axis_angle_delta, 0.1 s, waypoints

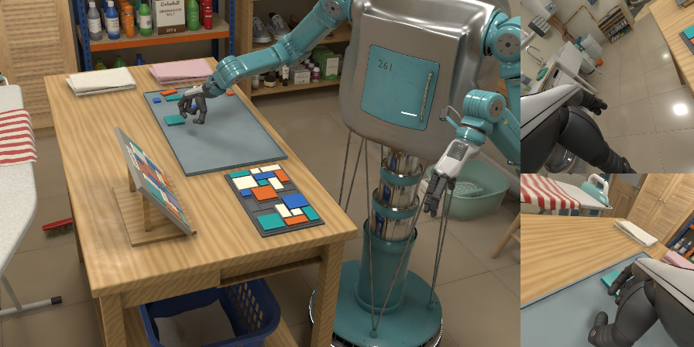R 326 -574 896, 31 -3 -95, -10 -100 0, 19, tips 17 23 107, 17 70 108, 6 44 74. L 361 252 1006, -3 0 -100, -100 0 3, 96, tips 15 12 123, 21 -106 124, 4 -106 125. Base. Camera 1524 619 1782, -67 -51 -54, -62 78 3

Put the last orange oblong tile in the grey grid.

right position: -2.8 -5.7 -0.1; rotation: -0.08 0.18 -0.98 2.6; gripper: 1.8; thumb: 0.0 0.0 0.0; index: 0.0 0.0 0.0; middle: 0.0 0.0 0.0
left rotation: 0.94 0.27 0.19 0.1
base: 0.0 0.1 0.0
